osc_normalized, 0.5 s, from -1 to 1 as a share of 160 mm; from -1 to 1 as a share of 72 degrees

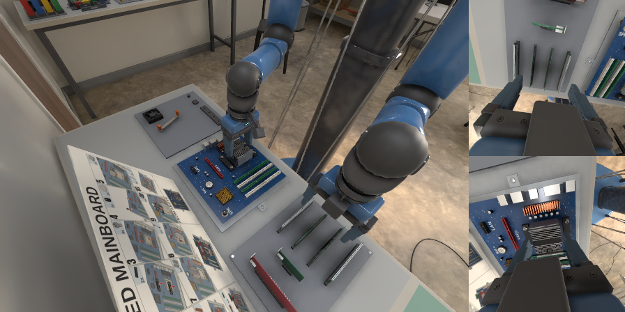R 391 -45 72, 1 0 -100, -100 0 -1, 66. L 399 262 126, 0 0 -100, 0 -100 0, 94. Base. Camera 675 271 556, -40 -47 -78, -78 62 3

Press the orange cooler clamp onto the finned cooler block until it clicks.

[0.272, -0.503, 0.119, -0.003, 0.003, 0.083, 0.43, 0.000, 0.000, 0.000, 0.000, 0.000, 0.000, -1.00, 0.000, 0.000, 0.000]
